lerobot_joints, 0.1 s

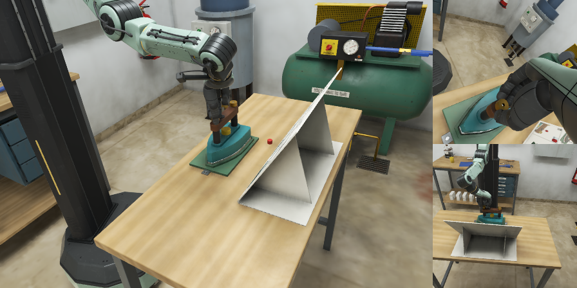R joints 26 41 47 30 -111 -125, 606 -162 985, 1 0 -100, -24 97 0, 18, tips 19 37 149, 31 73 150, 8 74 149, -13 48 78. Torso joints 828. Base. Camera 810 -1003 1433, -20 82 -54, 98 20 -7
{"j1.pos": 25.8, "j2.pos": 41.5, "j3.pos": 46.6, "j4.pos": 29.9, "j5.pos": -110.8, "j6.pos": -124.9, "grip.pos": 15, "thumb_x.pos": 19.3, "thumb_y.pos": 36.9, "thumb_z.pos": 148.8, "index_x.pos": 31.0, "index_y.pos": 73.5, "index_z.pos": 150.0, "middle_x.pos": 7.9, "middle_y.pos": 73.6, "middle_z.pos": 148.9, "ring_x.pos": -13.3, "ring_y.pos": 48.2, "ring_z.pos": 78.3, "t1.pos": 828.4, "forward.pos": 0.0, "left.pos": 0.0, "turn_left.pos": 0.0}

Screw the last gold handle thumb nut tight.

{"j1.pos": 26.2, "j2.pos": 40.0, "j3.pos": 49.7, "j4.pos": 31.1, "j5.pos": -110.8, "j6.pos": -121.7, "grip.pos": 1, "thumb_x.pos": 21.4, "thumb_y.pos": 58.8, "thumb_z.pos": 141.2, "index_x.pos": 28.7, "index_y.pos": 63.9, "index_z.pos": 146.5, "middle_x.pos": 7.9, "middle_y.pos": 66.9, "middle_z.pos": 145.6, "ring_x.pos": -13.3, "ring_y.pos": 48.1, "ring_z.pos": 75.2, "t1.pos": 828.5, "forward.pos": -0.1, "left.pos": 0.0, "turn_left.pos": 0.0}
